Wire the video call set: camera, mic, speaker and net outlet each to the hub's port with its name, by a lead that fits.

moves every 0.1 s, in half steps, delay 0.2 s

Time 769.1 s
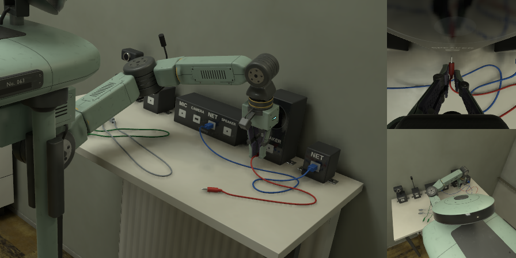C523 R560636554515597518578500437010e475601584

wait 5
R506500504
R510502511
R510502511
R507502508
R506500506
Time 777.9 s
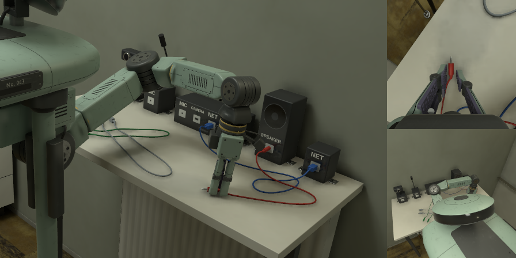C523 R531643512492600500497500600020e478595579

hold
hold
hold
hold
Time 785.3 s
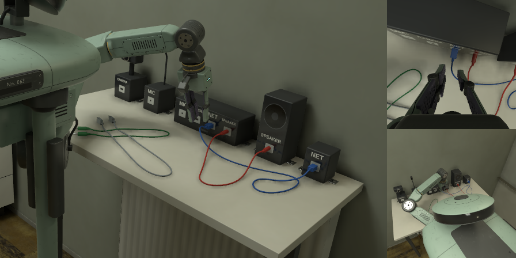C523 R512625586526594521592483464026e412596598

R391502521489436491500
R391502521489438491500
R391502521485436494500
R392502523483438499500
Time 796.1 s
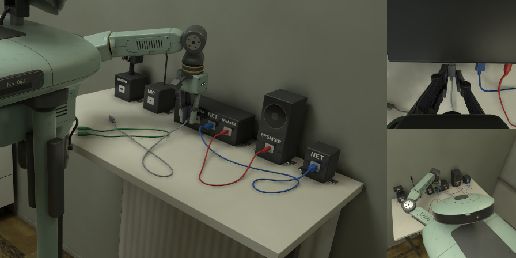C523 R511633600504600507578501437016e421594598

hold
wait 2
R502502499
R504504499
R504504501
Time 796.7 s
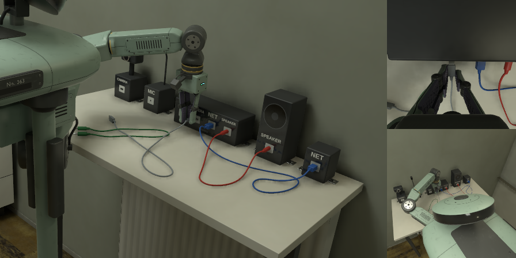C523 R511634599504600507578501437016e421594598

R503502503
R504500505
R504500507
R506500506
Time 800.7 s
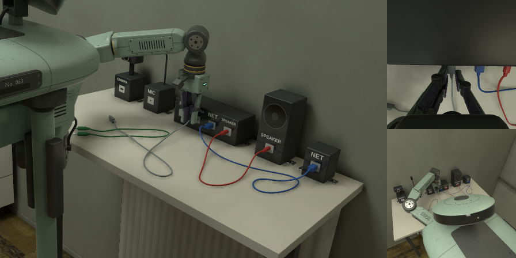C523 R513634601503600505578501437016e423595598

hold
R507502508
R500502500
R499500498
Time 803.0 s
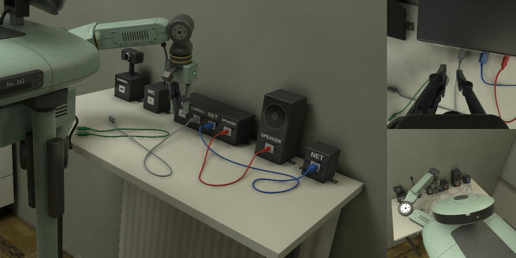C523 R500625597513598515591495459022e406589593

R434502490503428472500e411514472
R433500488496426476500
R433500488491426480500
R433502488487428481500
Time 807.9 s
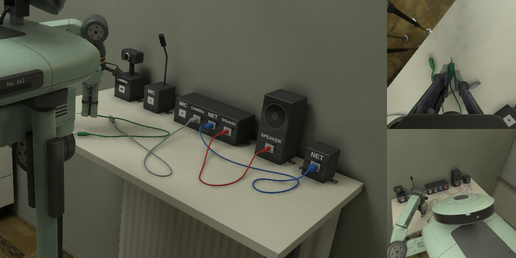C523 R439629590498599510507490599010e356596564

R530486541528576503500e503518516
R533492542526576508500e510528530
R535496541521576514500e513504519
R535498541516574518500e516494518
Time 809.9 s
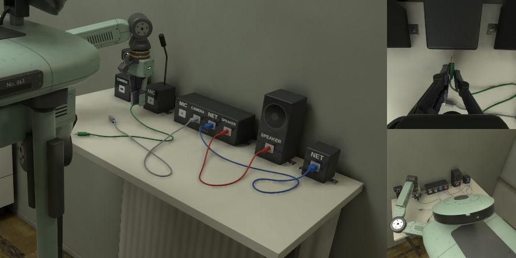C523 R470634628505600506578500437010e387601592

hold
hold
R506500506499500503500
R511498513495498504500
R513498513
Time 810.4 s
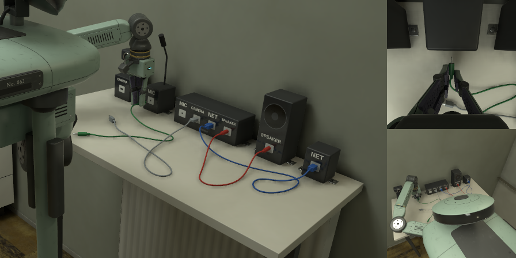C523 R470634629504600506578500437010e388601592

R508500510
R507500508
R507500508
R508500510
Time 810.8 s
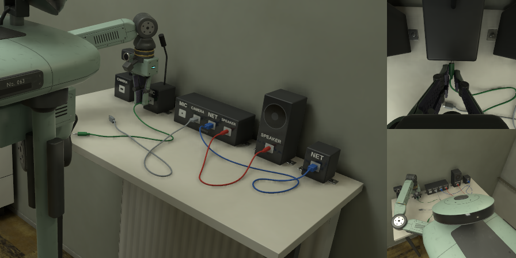C523 R473634631503600504579500438010e392601594

R510500511
R511500513
R511502513
R514502517
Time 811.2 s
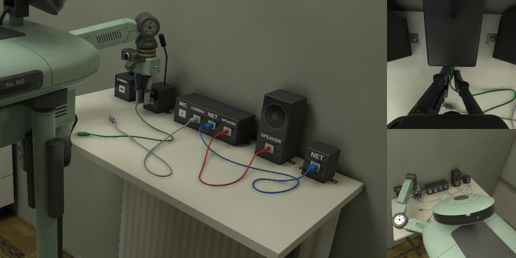C523 R474634633502600503578500438010e394600595

R514502518
R514502518
hold
hold
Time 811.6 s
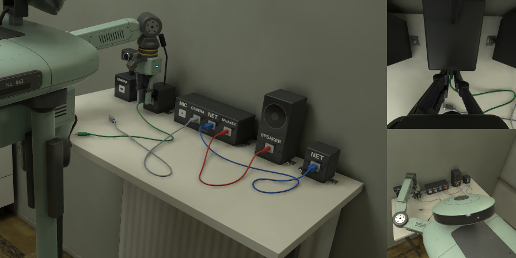C523 R474634634502600502578500438010e396600595

R506500504
R502500499
R499500498
R499498498
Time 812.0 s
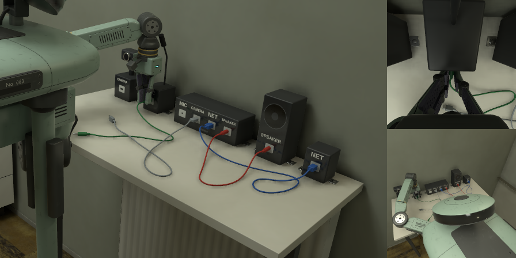C523 R474634634503600503579500438010e395600595

R499498498
hold
hold
R499498498500500500510
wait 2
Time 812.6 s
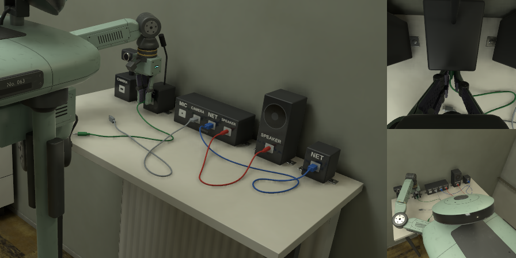C523 R474634634503600504579500438011e394601595

hold
hold
hold
R499490498
R496474495
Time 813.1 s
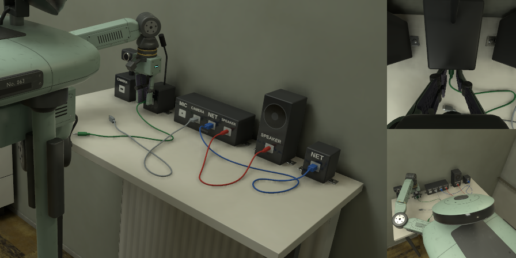C523 R474634633503600504579500438020e394600595

R489462485506488498505
R475462468515468493500
R464472455519448487500
R461486452521436481500
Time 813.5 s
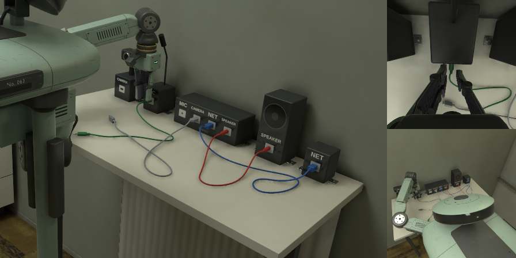C523 R473628631504600507583501444022e390596591

R461496452515428480500
R460500448503426482500
R461506445487426487500
R461512445473426494500e479474467
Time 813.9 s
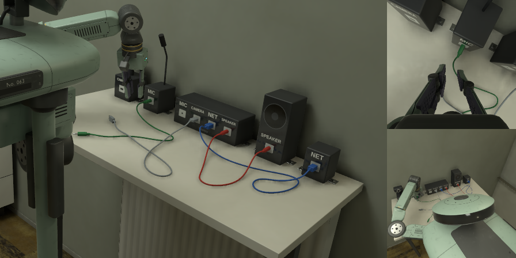C523 R464625620509597524599494489026e374592580

R463518451466432500500
R466524454466440505500e492502494
R470530461472458505500e490528509
R482532477486480502500e488528508
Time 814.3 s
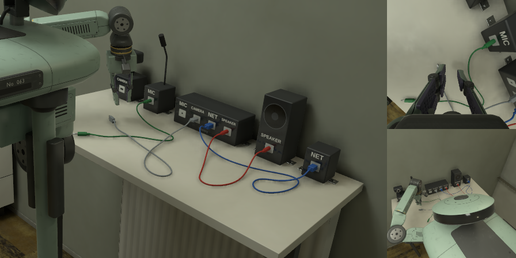C523 R456628609503600509590494542026e371589575

R489526487
R496516493
R499510498
hold
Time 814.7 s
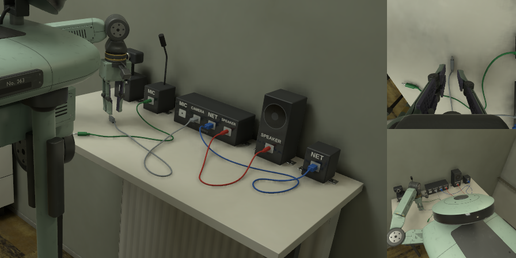C523 R452634604501600500584499555026e368594576

R500502500
hold
hold
hold
R497502497507500489491
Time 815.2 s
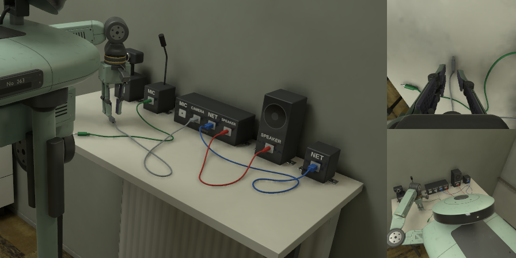C523 R452635604500600500584500555025e368594576

R491504492516498478500
R489506491524496465500
R489508491527498460500
R492512494519498468500
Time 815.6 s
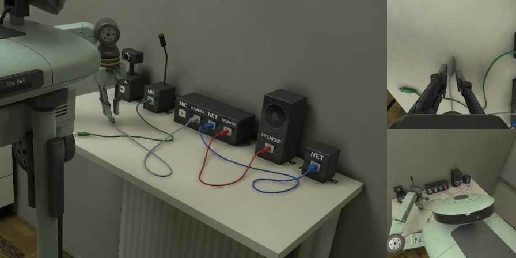C523 R451636603516598511581481555017e358601569

R497514497511498482500
R502512499504500492500
R500510500
R498510501
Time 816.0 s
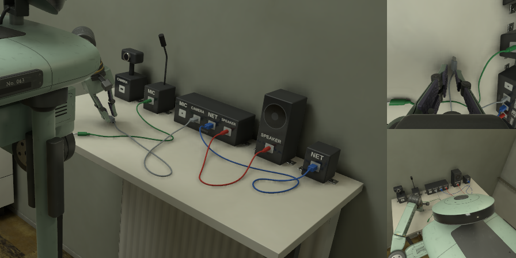C523 R450639602531593521576462553017e350612562

R500512500500500500500
R505508503506500494500
R508506504508500487500
R509506508506500487500
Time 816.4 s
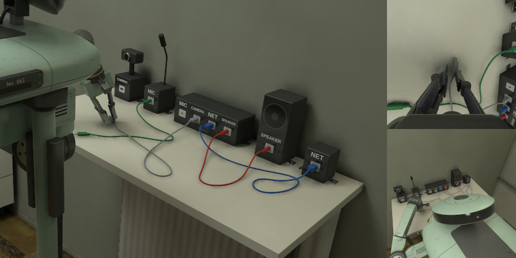C523 R450640602533592523575460552016e349614561

R511508507504500492500
R511510507
R511512507499500503500
R511512507492500513500
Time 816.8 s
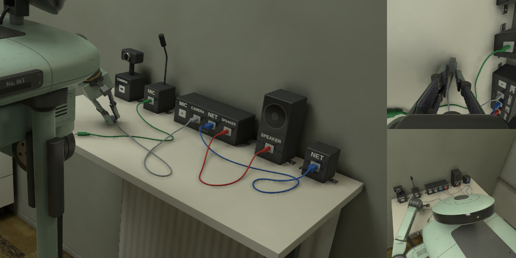C523 R452640603539588527572452550017e347619561

R509512508484500522500
R511510507482500527500
R511508509482500529500
R513508508483500531500
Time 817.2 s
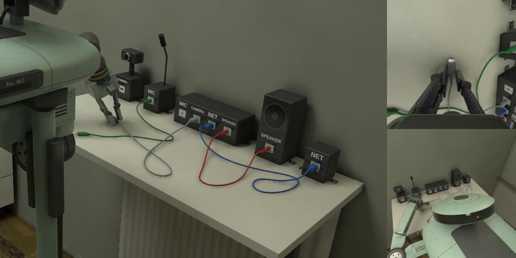C523 R454642605527594519578467554017e354610568

R513506508485498530500
R513506506487498530500
R508504504490500527500
R505502503495500516500
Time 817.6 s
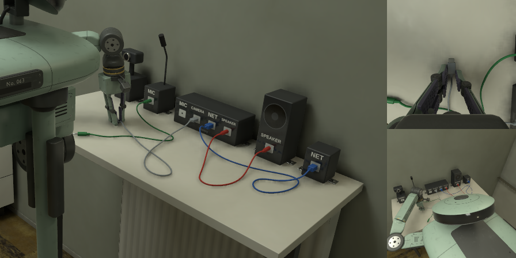C523 R456643606504600506582493557017e368598578

hold
hold
hold
R500500500500500500491
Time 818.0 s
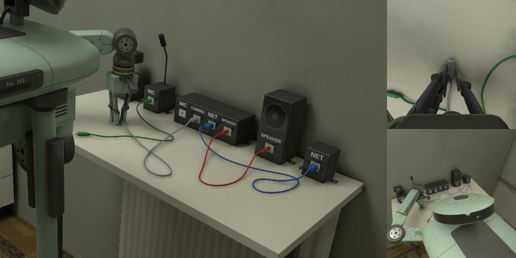C523 R457643606497600504582500557017e372595580

R500500500500500500491
R500500500500500500492
hold
hold
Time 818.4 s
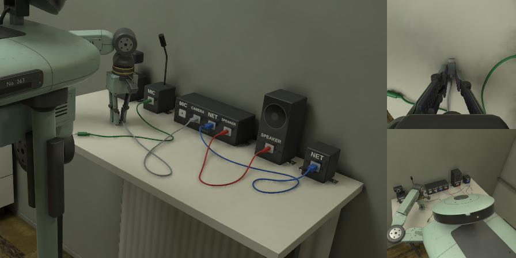C523 R457643606497600504582500557016e372595580

hold
R500492500
R500474500
R496454508506508498500
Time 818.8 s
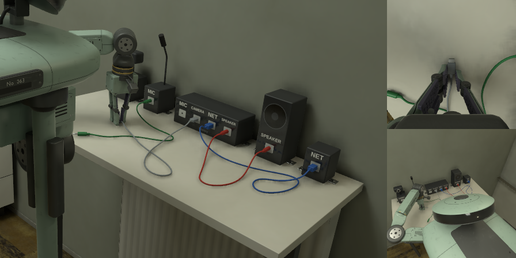C523 R457642606497600504582500557016e372595580

R488438523515522493500
R478442537525536494500
R469456552537552496500e460520473
R464476562537562503500e458532476
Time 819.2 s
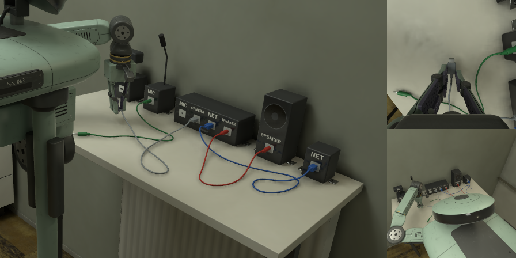C523 R454630611502599515590492543016e369594577

R457488569532566515500
R455496576522568522500
R458502577506570525500
R462510578492570521500
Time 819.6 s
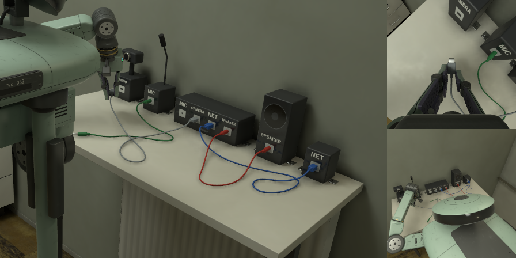C523 R445627626507594534600495494016e362601574

R472516576485570511500
R490522571484560503500
R505528568487544500500
R514530554493526498500
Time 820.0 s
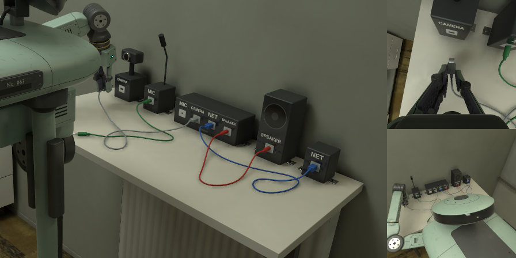C523 R439630642513597521585500447016e366608580

R516522537499510498500
R515514520
R509508510
R504504505
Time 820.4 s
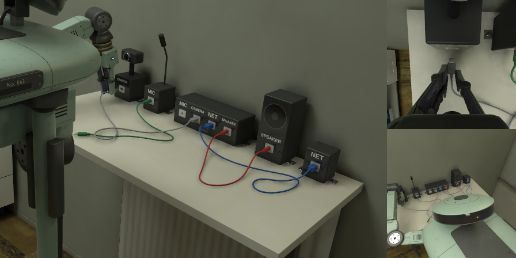C523 R442635651516597516578498437016e371611585

R503502503
hold
hold
hold
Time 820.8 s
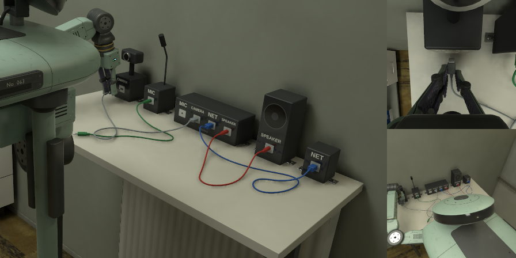C523 R443635652516597516578498437016e372612586

hold
R506500504501502502500
R509500510503502503500
R510500511
R508500510
R507500508
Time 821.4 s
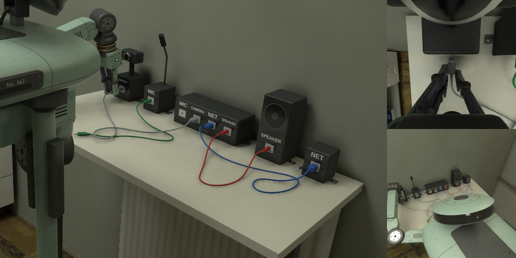C523 R445636653514597517577500436016e374611587

R506500506
R504498505
R504496505
R506494504
